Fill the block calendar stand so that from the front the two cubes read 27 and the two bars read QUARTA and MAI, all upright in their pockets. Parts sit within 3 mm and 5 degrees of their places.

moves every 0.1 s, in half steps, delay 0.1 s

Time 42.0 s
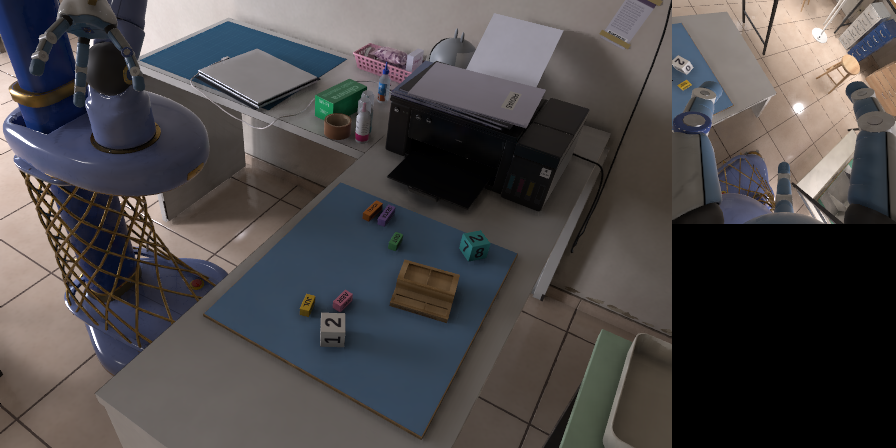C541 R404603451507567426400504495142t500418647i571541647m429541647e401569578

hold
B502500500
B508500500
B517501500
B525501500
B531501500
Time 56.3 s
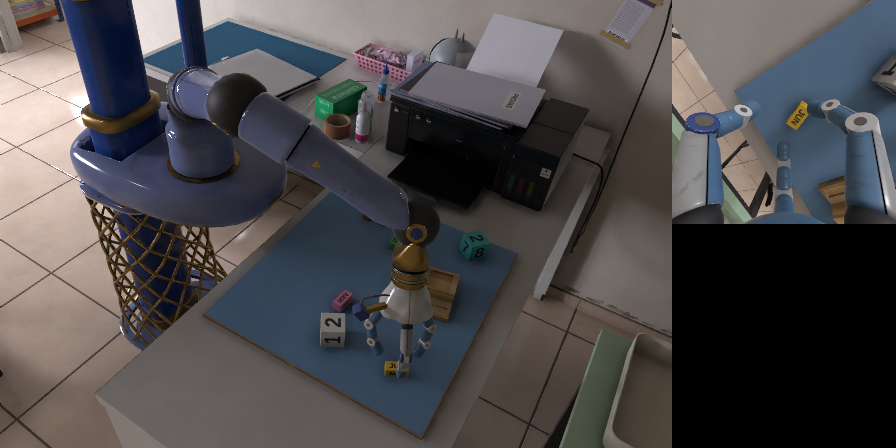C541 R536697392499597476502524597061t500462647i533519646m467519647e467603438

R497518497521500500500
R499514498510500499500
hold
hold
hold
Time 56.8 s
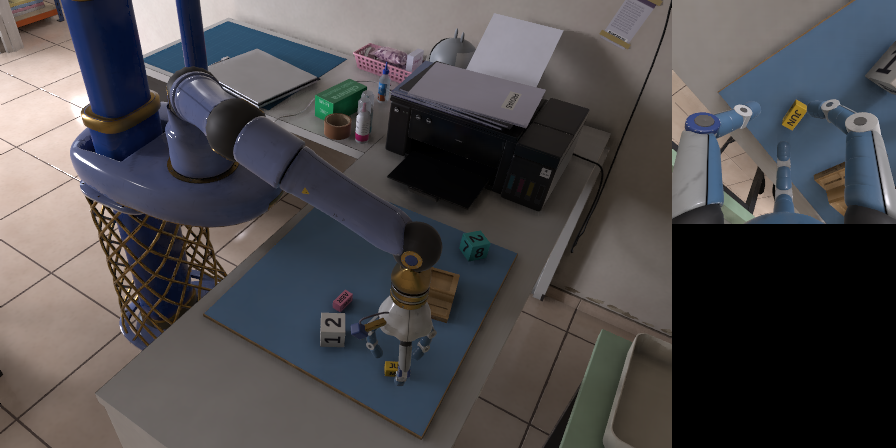C541 R536699392500599490502510599061t500462647i533519646m467519647e467611434

hold
hold
R502498499
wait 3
R503520503
R504538505t500503500i498499500m503499500
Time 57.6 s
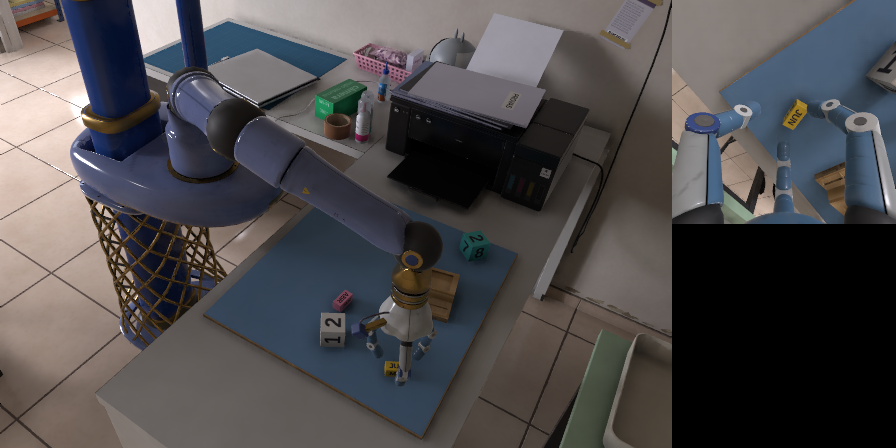C541 R536700392500599490502510599061t500462647i533519646m467519647e467611434

R503534503t500508500i493497500m508496500
R501522502t500512500i490495500m511494500
R500514500t500511500i490495500m510494500
R500510500t500505500i496498500m505497500
Ri498499500m503499499
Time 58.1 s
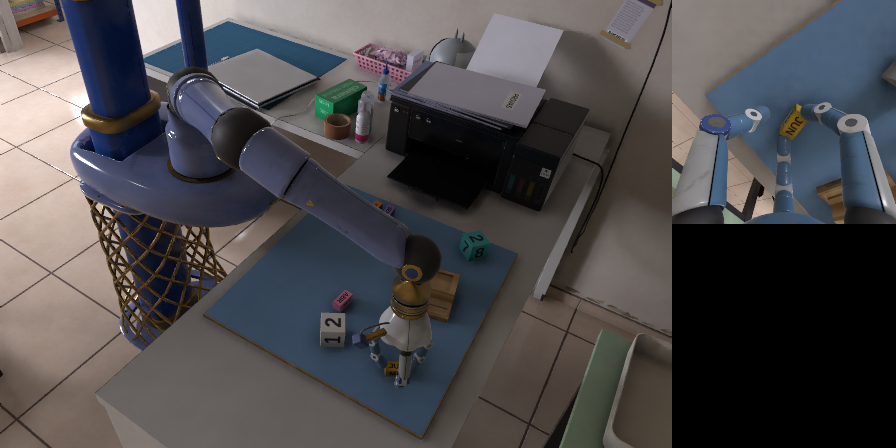C541 R536707393500599490502510599040t500474647i526515647m475514647e468615433

R499508498t500501499i496498499m506498498
R499510498
R499510498498500501500
R497508497i495499499
R497506497
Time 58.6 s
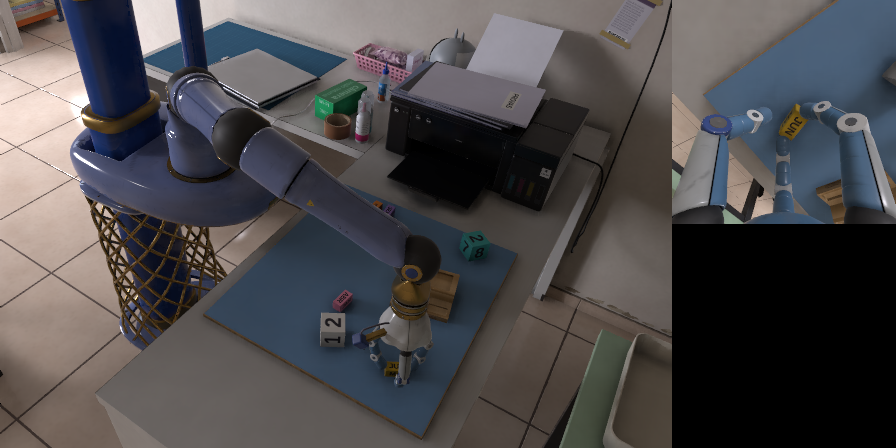C541 R537707393500599489502511599039t500476646i527513646m475513647e469615433

R499504498
R499500498
R501484504499502498500
R507470517499504496500
R524472546496510490500t500501500i495499499m505498499e492462509
R543482574492518485500e502458517
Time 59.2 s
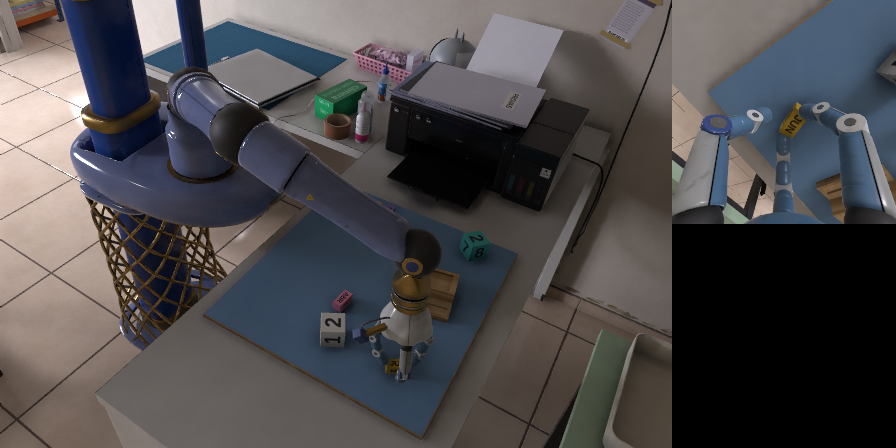C541 R537704394501599489504511599037t500476646i526513646m477512646e468612434

R556488594496524490500
R563488605502526496500
R562490598507526505500
R553496584508524512500
R537510558508516512500
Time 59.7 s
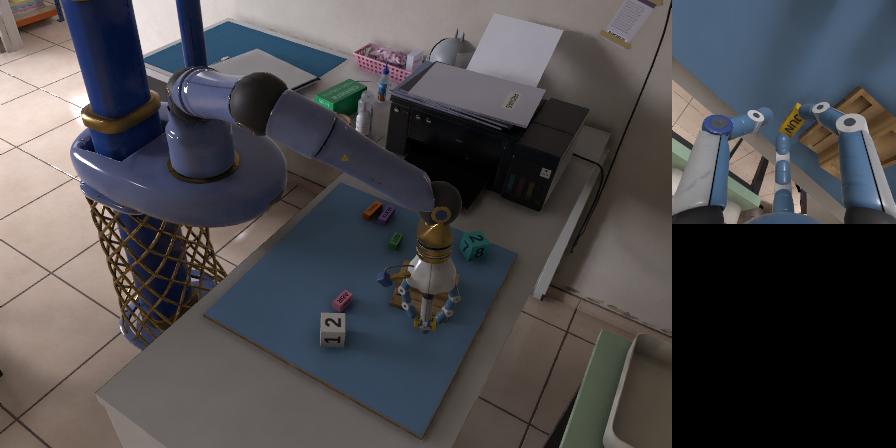C541 R552700419504599486526512596036t500477646i526513647m477511647e477604443

R521522533505508509500
R508516512503504503500
hold
R500500500
R500500500
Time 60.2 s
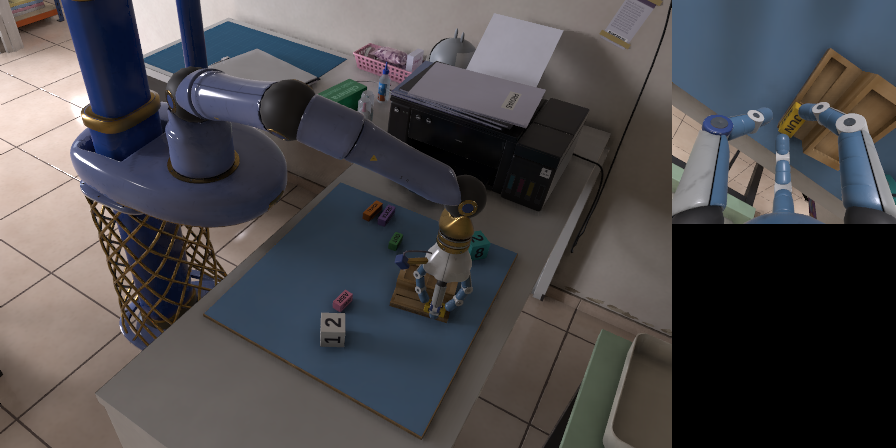C541 R558703428496599490534511594036t500477646i526513647m477511647e486609447

hold
hold
R500496500
R500494500
R504496505500496500500
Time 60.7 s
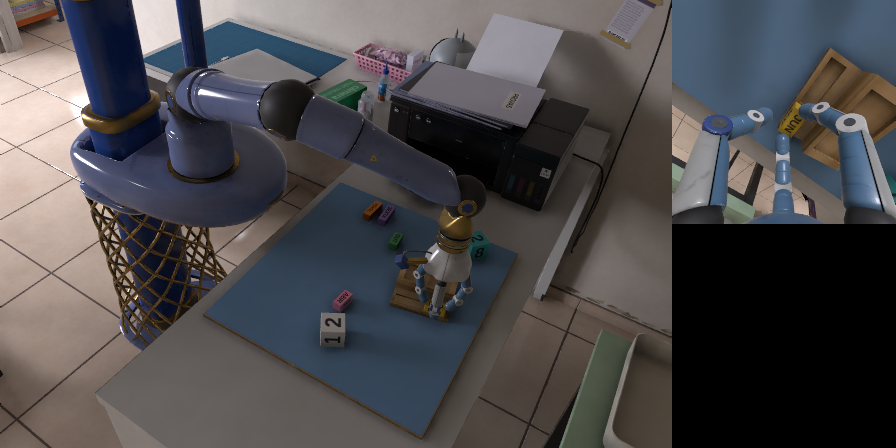C541 R558703428497599490533511594036t500477646i526513647m477511647e486609447

R507498508500494500500
R505502506500496500500
R500504503
R500504500
R500504500
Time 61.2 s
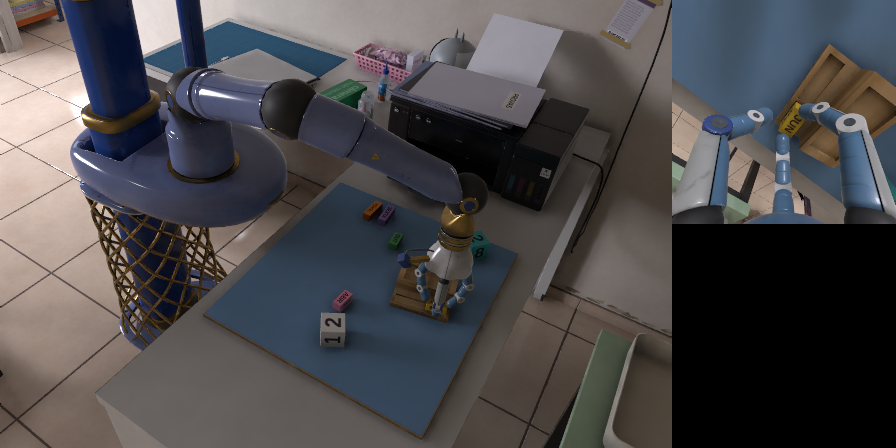C541 R559703429497599490531511595036t500477646i526513647m477511647e486609448

R500506500
R500506500
hold
hold
hold
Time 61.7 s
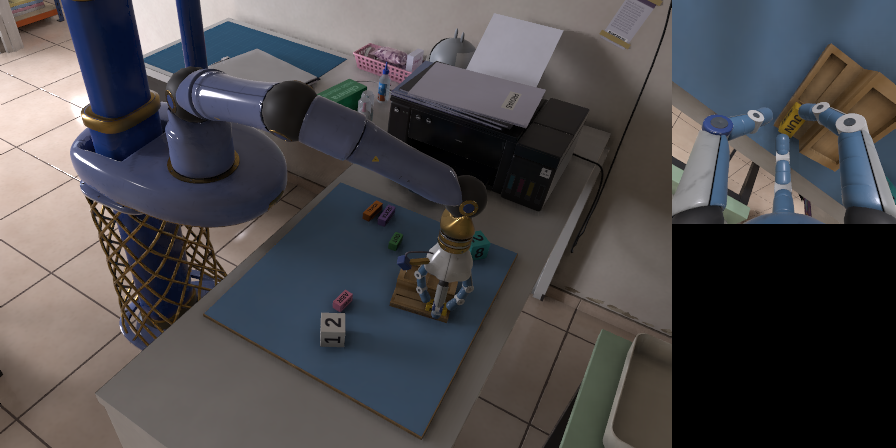C541 R559704429497599490531511595036t500477646i526513647m477511647e486610448

hold
Rt500499500i496500499m503500499
Rt500494501i501502500m498503500
Rt500488501i505505500m492507500
Rt500488501i507506500m491507500
Rt500492500
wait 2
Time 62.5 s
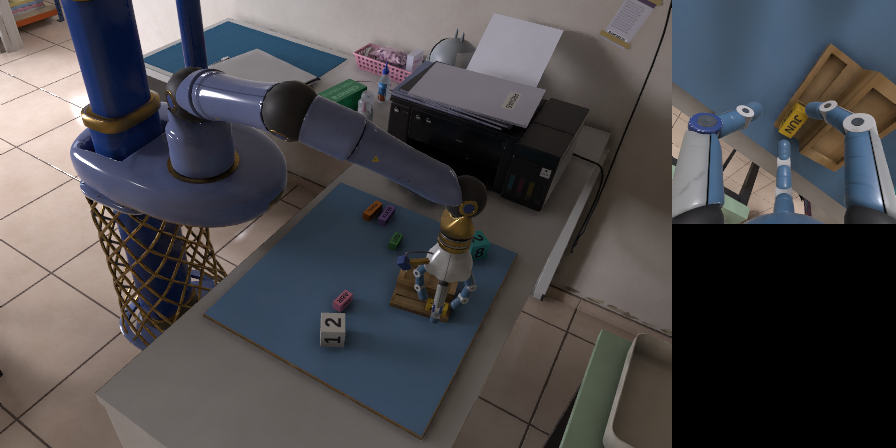C541 R559704429497599490531511595057t500463647i532518647m469518647e486610448

Rm499501500
R500488500t500495500i505502500m495503500
R498468501t500489500i509505500m491506500
R493458514499492496500t500489500i510505500m490506500e475466495
R488458535498480486500
R479470561497470479500
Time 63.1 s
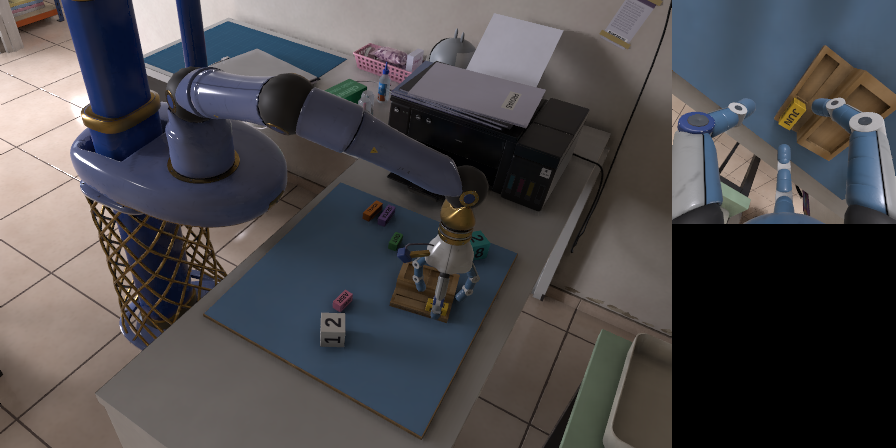C541 R558698430499599489528511595076t500454647i540523647m460523647e484606447

R470488584495458476500i501501500
R467500598492452475500
R465506605490450479500e464442523
R463506610491448487500
R464506608490448495500
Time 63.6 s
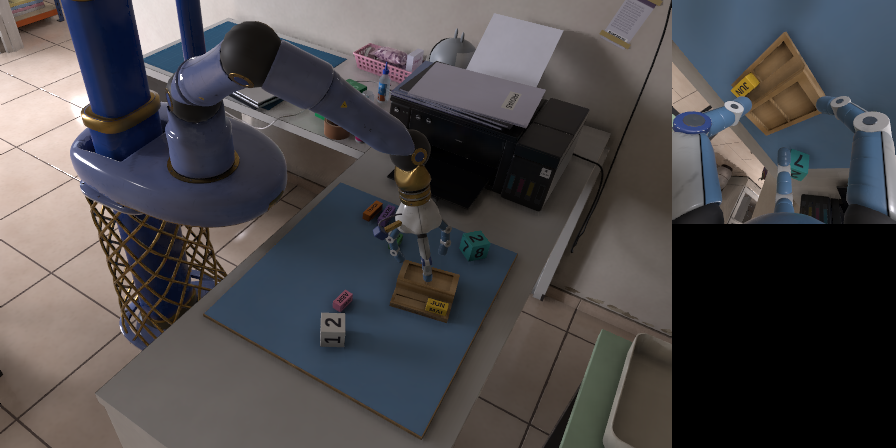C541 R551695453525596487492516598083t500451647i543524647m457525647e471587451

R466506610490448504500
R466506610493448514500
R469504604496450522500
R469504601499452530500
R474506595502456533500e543536497
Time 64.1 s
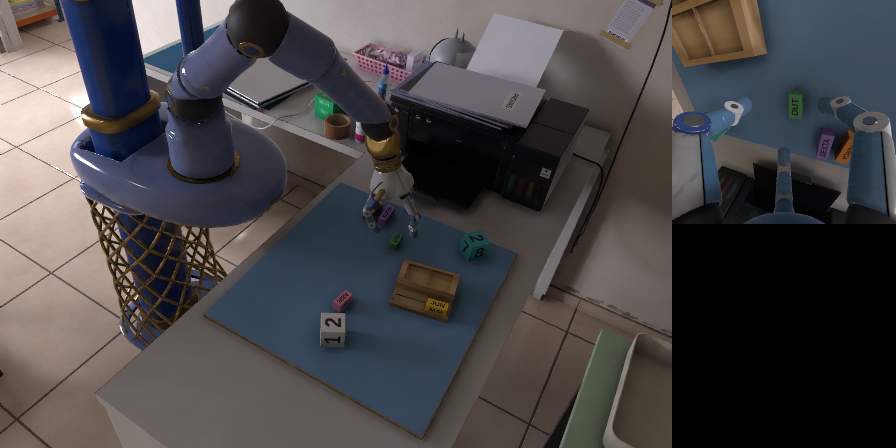C541 R542696484524597492445520581083t500451647i543525647m457525647e474580460

R479506582504462531500e544544493
R484510564504470526500e543540500
R489518542505482517500e532532504
R494518521504490510500
R498508507
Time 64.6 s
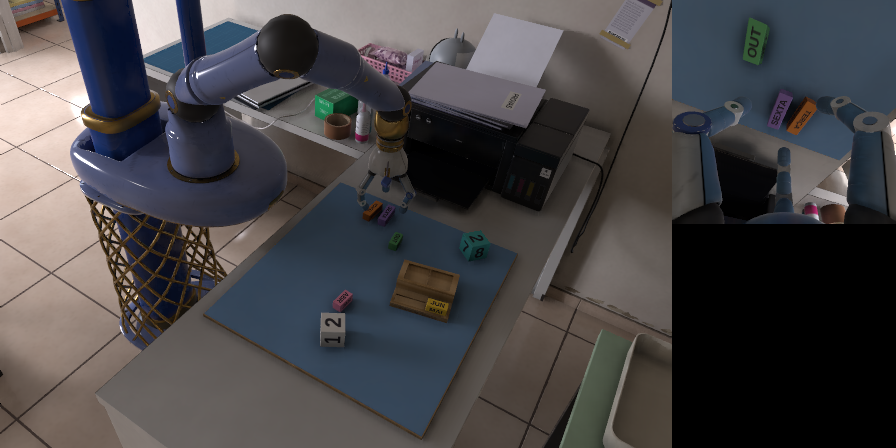C541 R536699504502600499419502559083t500451647i543525647m457525647e485589460

R498502501
hold
hold
R496514498
R493528498502502499500t500503500i498499500m502499500
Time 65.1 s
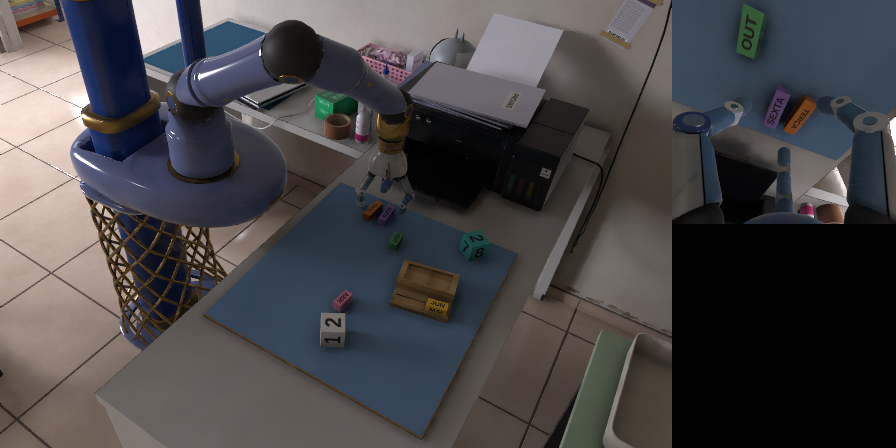C541 R536701505500600500418500558083t500451647i543525647m457525647e486591460

R496530498t500508500i493496500m507496500
R500526500t500512500i490494500m510494500
R501518502t500511500i490494500m510494500
R500508500t500502500i497499500m503498500
R500506500t500499499i496499499m503499499
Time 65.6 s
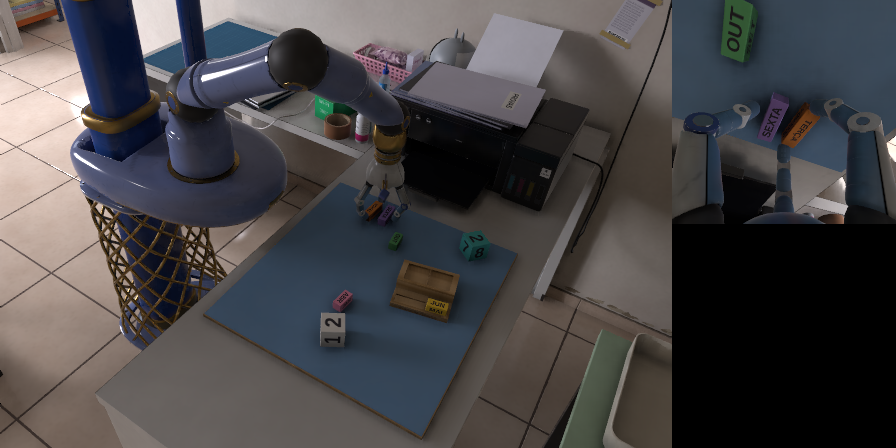C541 R535707505500600500419500558065t500462647i537520647m463520647e488594460

hold
R500504500
hold
hold
R500498500
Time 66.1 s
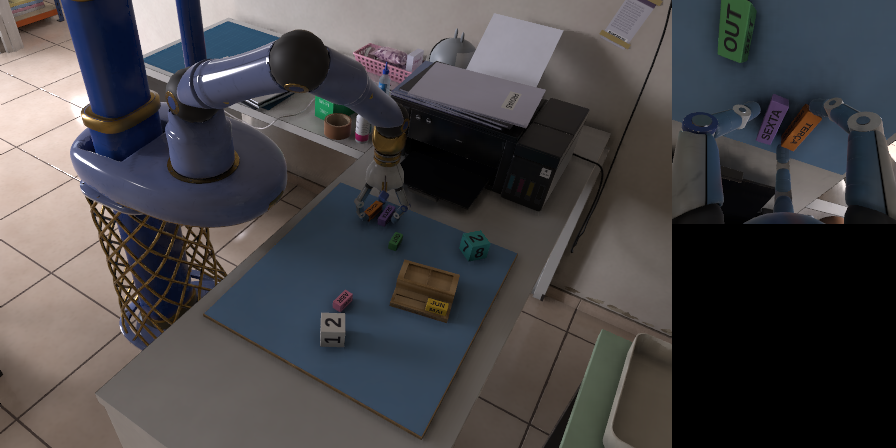C541 R535709505500600500419500558066t500461646i537520646m463520646e489595460

hold
R500494500
R500476500
R503460497
R515448492493504498500
R532444485485508495500
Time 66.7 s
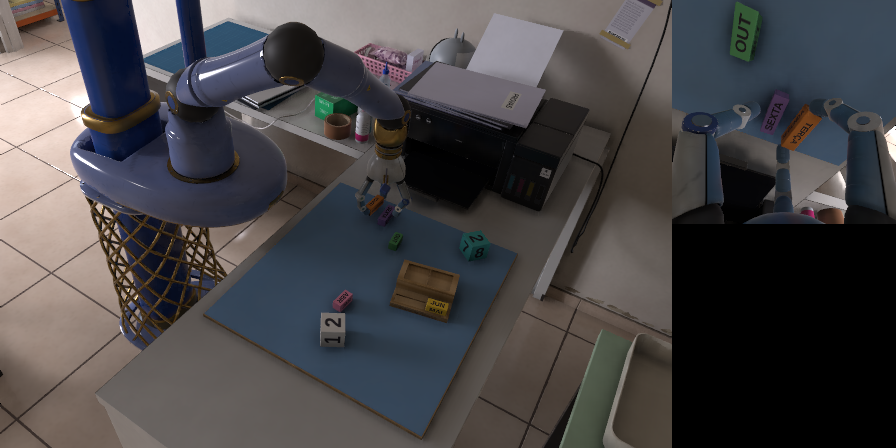C541 R536702504501600500419501559066t500461646i537520646m463520646e487592460

R553460472473512487500e510474542
R568480459463518479500e526484557
R560490450455522473500e528484566
R541492443451522468500
R514492440451522466500
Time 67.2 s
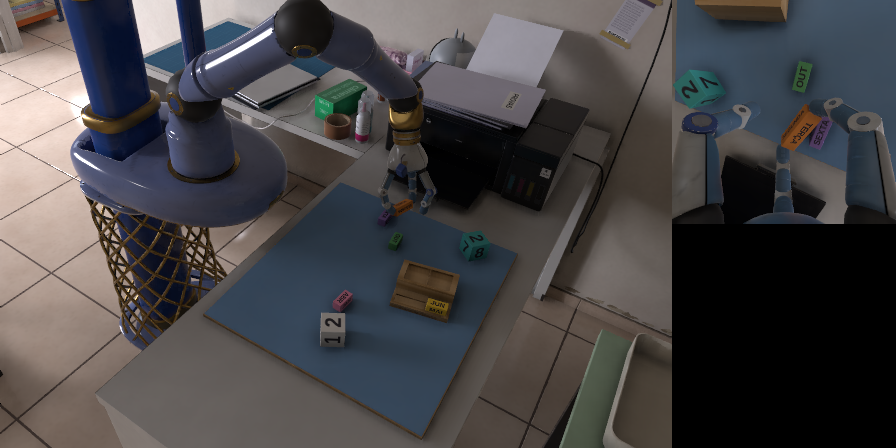C541 R550694493515593467432534565066t500461646i537520646m463520646e490585473

R489494435453520464500
R462496435454518463500e510494539
R439496436459516462500e514504528
R422498438461514465500e517512520
R412500442464512468500e526524514
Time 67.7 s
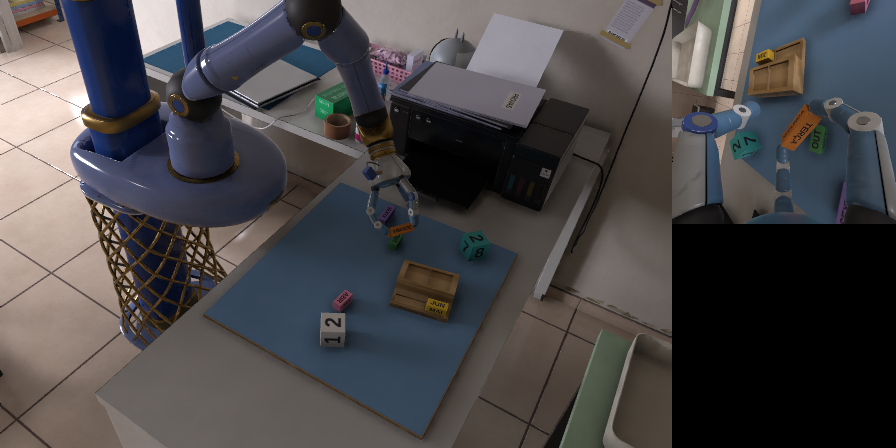C541 R542692474532563429462577551066t500461646i537520646m463520646e493583485

R406506447468510470500e535540509
R407514451473506473500e544556504
R430532466481504482500e548574503
R457550482488504489500e548584500
R479552492
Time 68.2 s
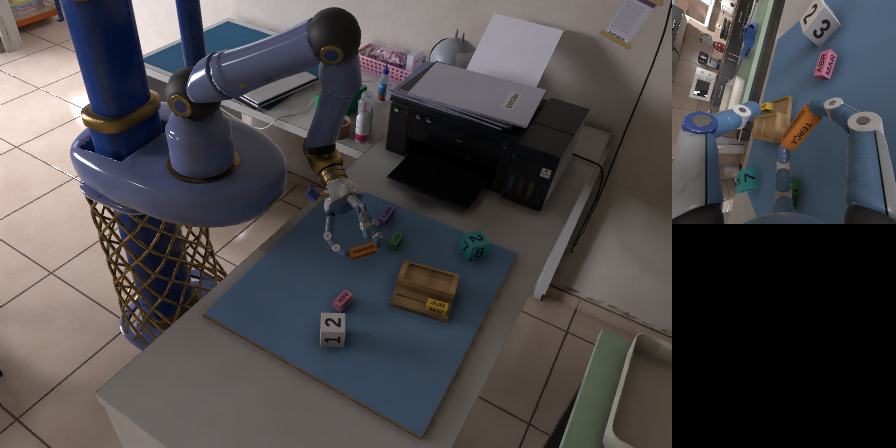C541 R520696461539536415485593533066t500461646i537520646m463520646e502594486

R493542498
R497526503
R498514504
hold
hold
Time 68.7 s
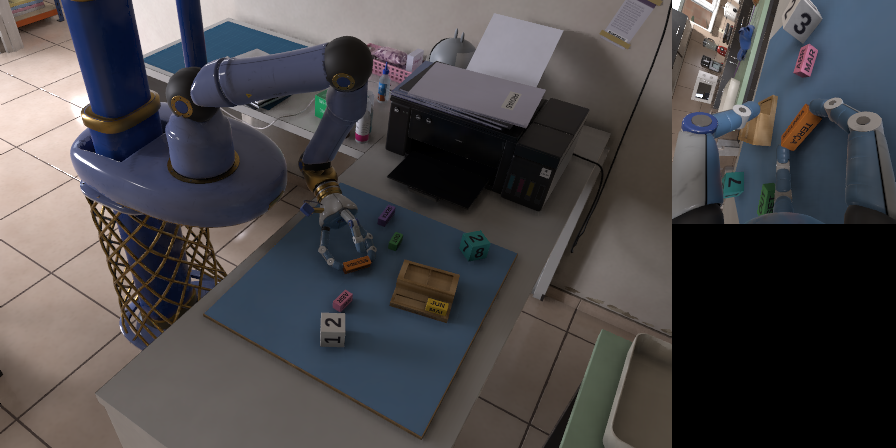C541 R518704461539534414486594531066t500461646i537520646m463520646e509607487

hold
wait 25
R497502503
R497506505
Rt500498501i498501500m502501500
Rt500494501i502503500m498503500
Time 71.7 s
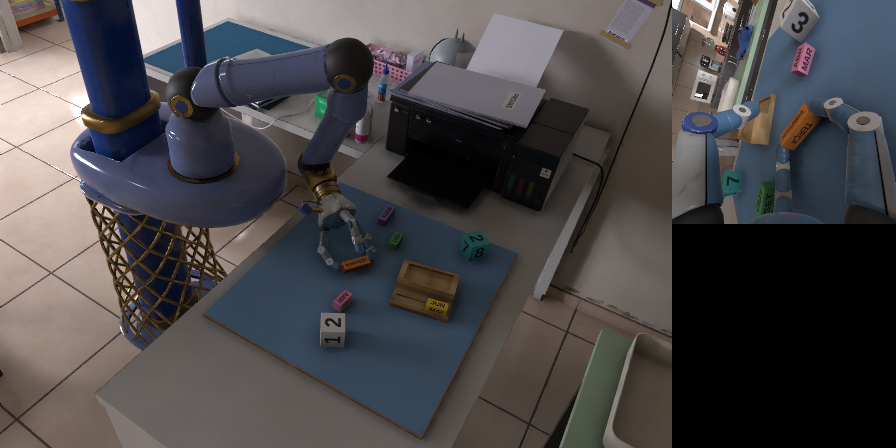C541 R518705462539535415486594532066t500461646i537519646m463520646e509608487

Rt500491501i505505500m496504500
Rt500493500i505504500m496504500
hold
hold
Rm499500500
R500496500
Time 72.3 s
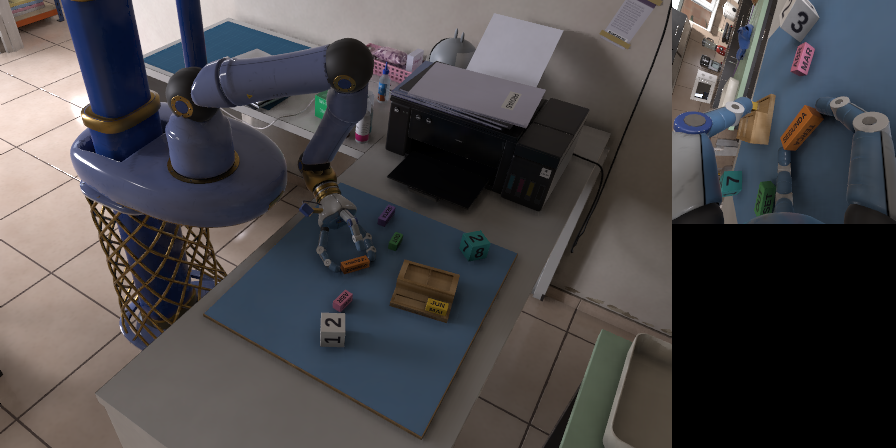C541 R518705462539535414486594532081t500452647i542524646m459524646e509608487

R500478500
R506460500501500502500t500499500i501501500m499501500
R533454501510500505500
R564460503521500508500e446414475
R586478501533500516500
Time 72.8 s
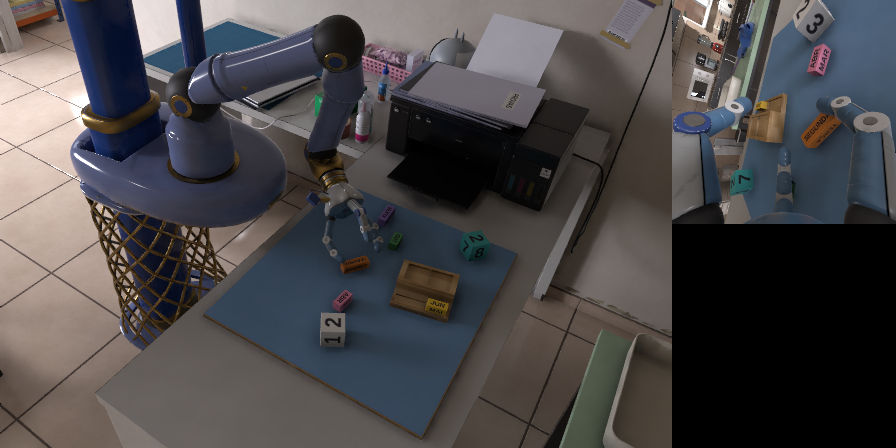C541 R523697462538540417483592537082t500451646i542525646m458525646e504598487

R599490498544500523500
R590496496554500525500
R567498492559498525500
R529498488561498527500e435472435
R493498483562498525500e431486422
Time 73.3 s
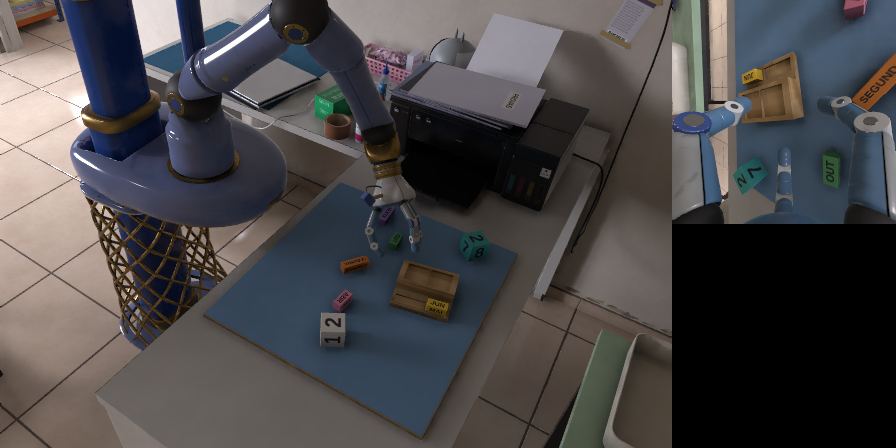C541 R544696462523580444467561572083t500451646i543525646m457525646e488581476

R455500476561498524500e422492414
R427502474556500525500e415504409
R416504477548500522500
R418508482539500517500
R436516487526500512500
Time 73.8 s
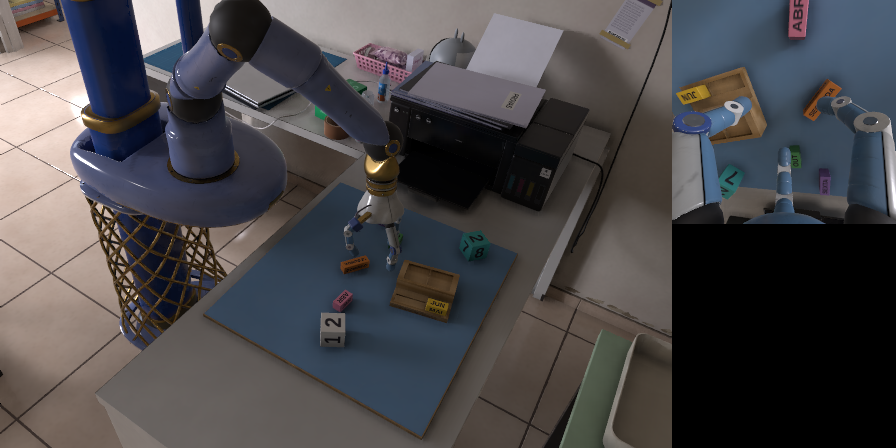C541 R528697457505599490459511590083t500451646i543525646m457525646e467580455

R458522492518500508500
R479516497
hold
hold
hold
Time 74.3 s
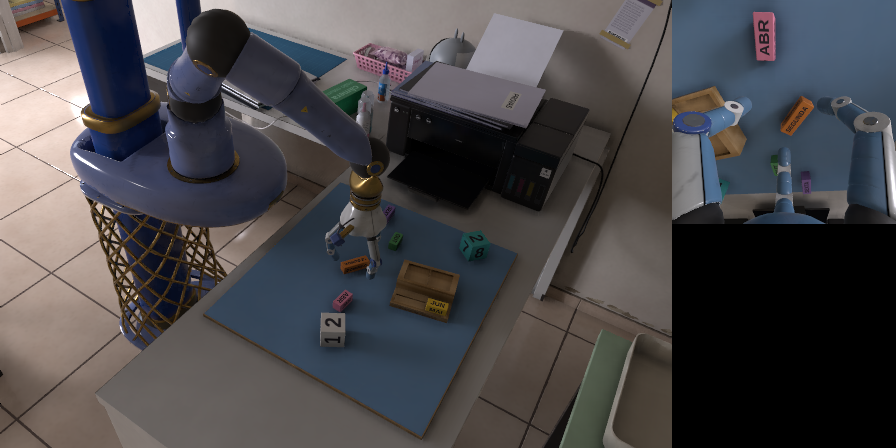C541 R520700456500600500459500591083t500451646i543525646m457525646e460583448

R501516502500502500500
R501532502t500503500i498498500m502498500
R503532500t500508500i493495500m507496500
R500526500t500512500i490494500m510494500
R500516500t500512500i490494500m510494500
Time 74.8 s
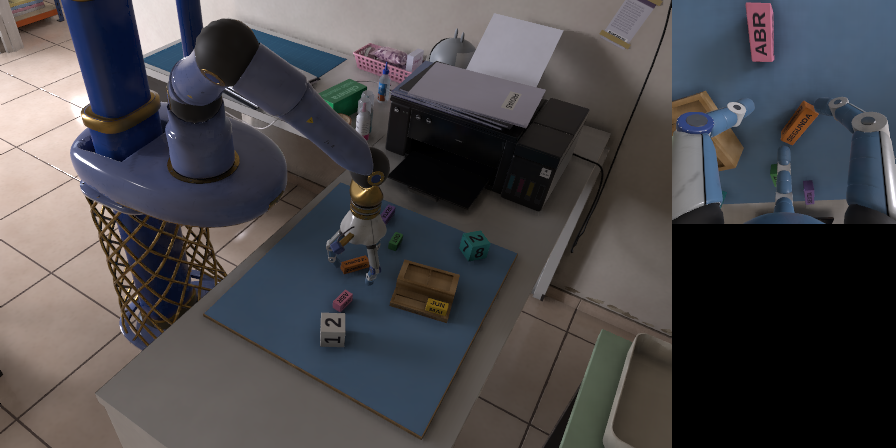C541 R521706456500600500459500591073t500456647i539522646m461522646e463586446

R500510500t500501500i497499500m503498500
R500506500t500498499i497499499m503499499
R500504500
R500504500
hold
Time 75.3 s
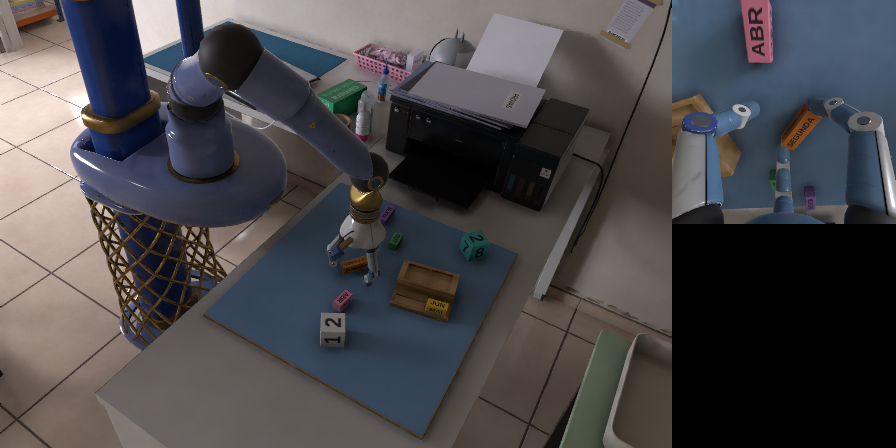C541 R521708456500600500460500591066t500460646i537520646m463520646e464587446

hold
R500498500
R500496500
R500494500498502501500
R500482503494502500500
R502472506485502498500
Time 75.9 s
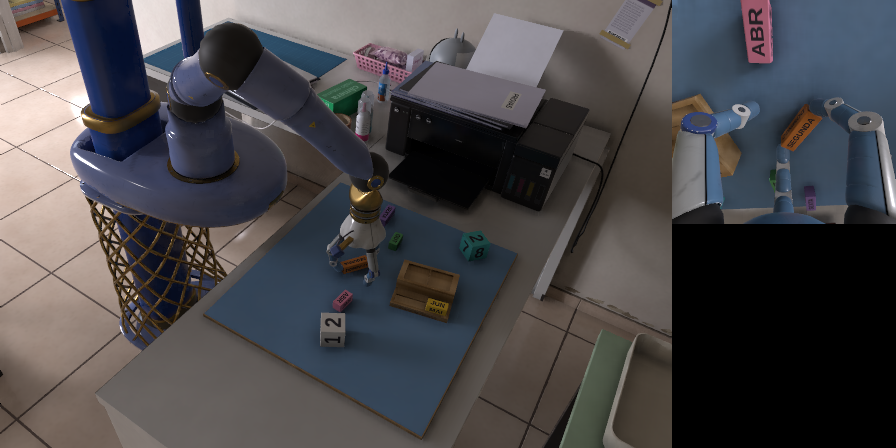C541 R521708456500600500460500592067t500460646i537520646m463520646e464587446

R504476510469506495500
R503482513454510493500e551452591
R500484518443512489500e563462602
R496484520436514484500e571484600
R493484519433512481500e578510586
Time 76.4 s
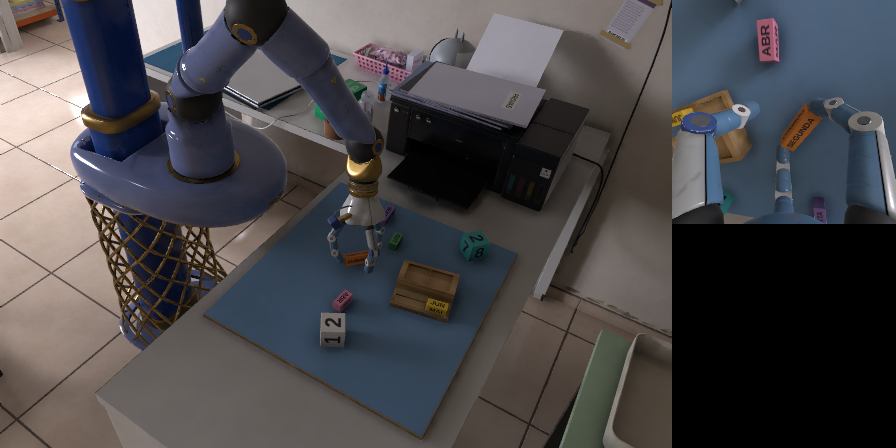C541 R521702458504594467467533589067t500460646i537520646m463520646e474576465

R490486519433512479500
R486488518433510479500
R479492516435508480500
R478500514442508479500
R479512513453506483500
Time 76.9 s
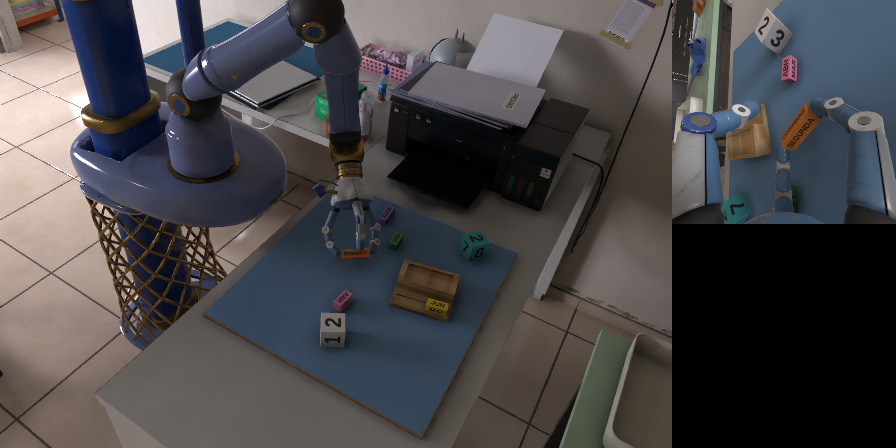C541 R518698461512556418486583554067t500460646i537520646m463520646e497586487

R485528508471502491500
R494538502487500498500
R498530501
R498516504
hold
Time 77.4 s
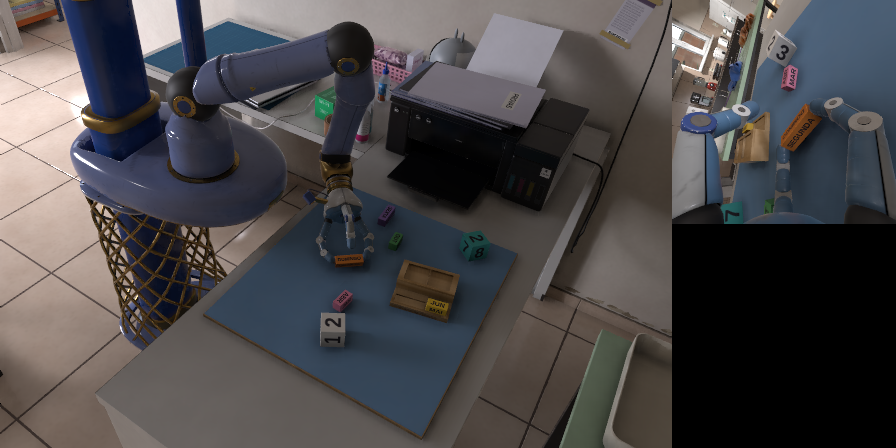C541 R515704463514534407495594534067t500460646i537520646m463520646e509604496

hold
hold
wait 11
R500502503
R498504504
R498504504t500498501i499501500m502501500
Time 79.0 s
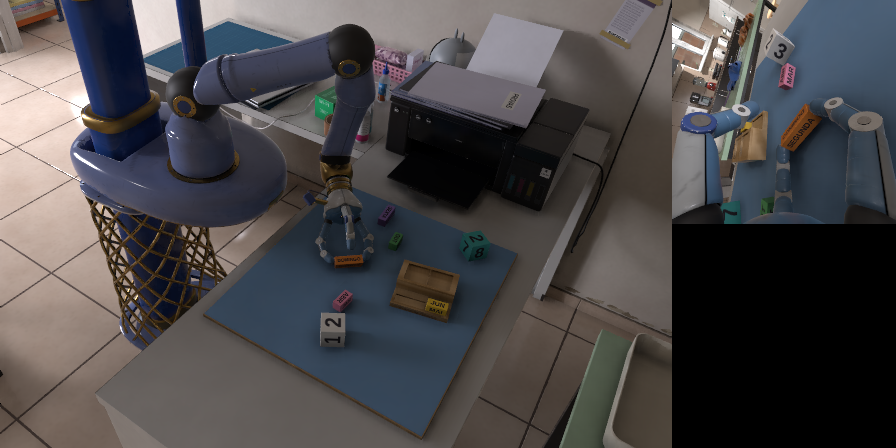C541 R515704464514534407494594534067t500460646i537520646m463520646e510605497

Rt500494501i502503500m498503500
Rt500492501i505504501m495504501
Ri505504500m495504500
hold
Ri501501500m499501500
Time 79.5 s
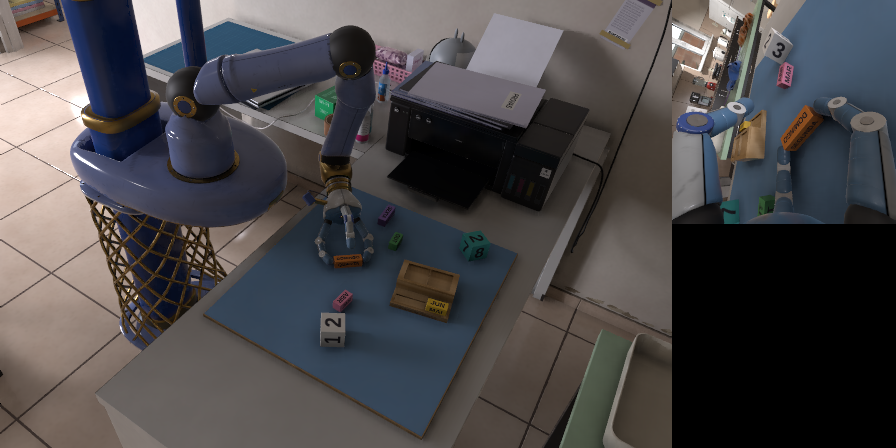C541 R514705464514534407494594534078t500453647i541523647m459523647e510606497

hold
R500496500
R500480500
R503464497506500500500e479458482
R512468495521500503500
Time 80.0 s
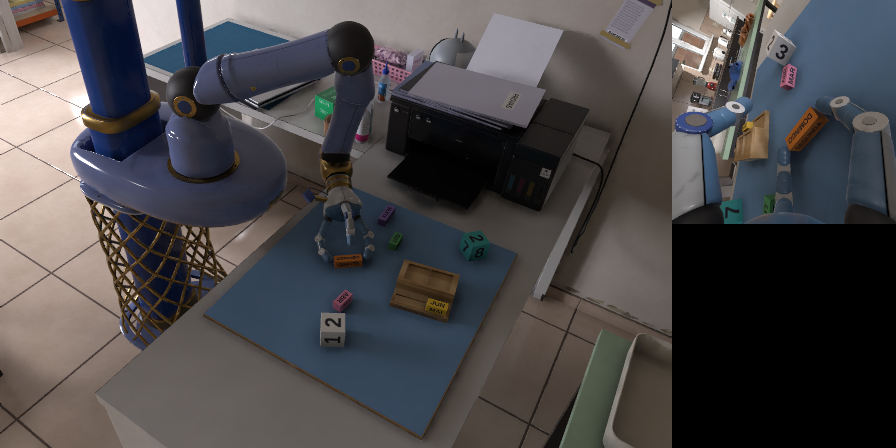C541 R515702464514535407494594534081t500452647i542524647m458524647e509604497

R519478491538500507500t500499500i501501500m499501500
R522484489550500509500
R518488487556500509500t500499500
R511490485559500510500
R504492486562500510500
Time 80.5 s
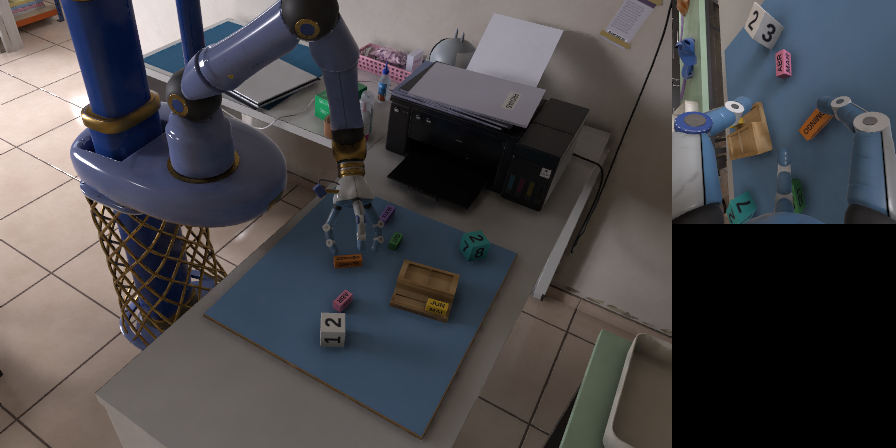C541 R519698462510570430489571569083t500451647i543525647m457525647e492582483

R495492486563500511500
R488494484562500510500e412472436
R485496486556500507500e422492430
R484500488548500506500
R486508491534500505500
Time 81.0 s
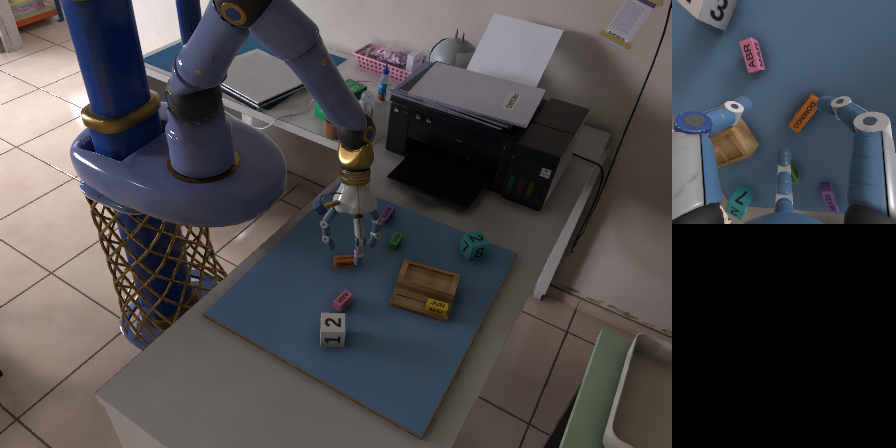C541 R517697460503597476485524596083t500451647i543525647m457525647e468571467

R490518495521500503500
R496514498511500501500
R497504500
hold
hold
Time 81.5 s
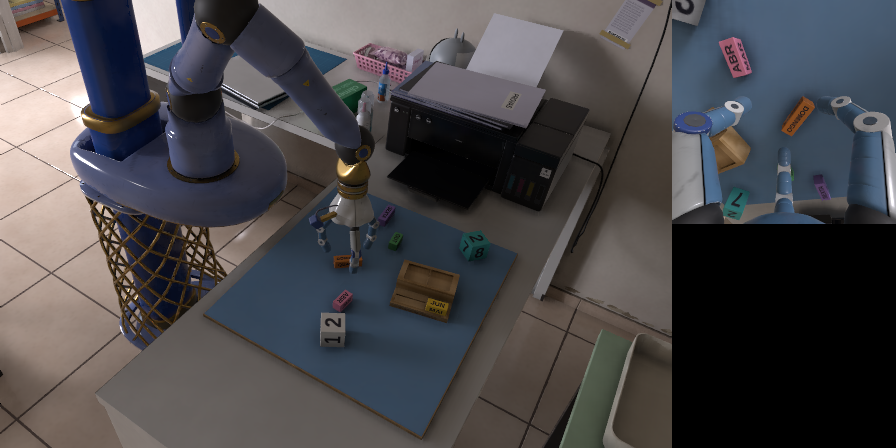C541 R515699459502599490485511598083t500451647i543525647m457525647e462574458

hold
hold
R500502500
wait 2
R498500501
hold
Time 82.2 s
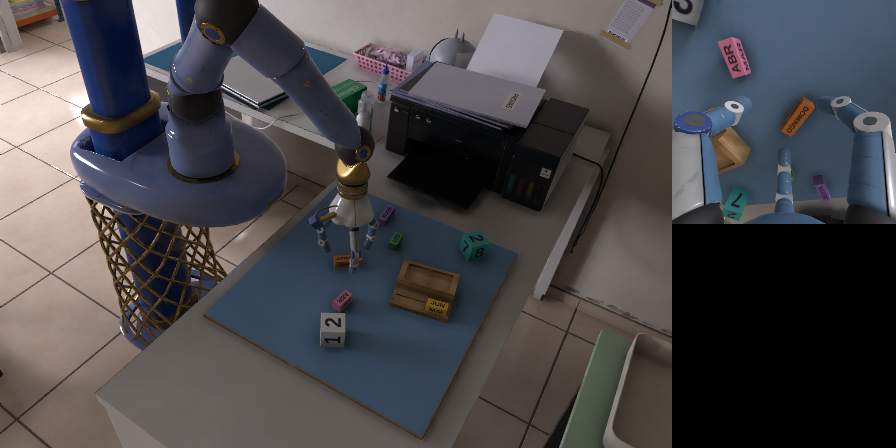C541 R515700459502599490485510598083t500451647i543525647m457525647e462575457

hold
R502516499511502504500
R504534499521502506500t500503500i498498500m502498500
R503532497515500502500t500508500i493496500m507496500
R500522500506500500500t500512500i490494500m510494500
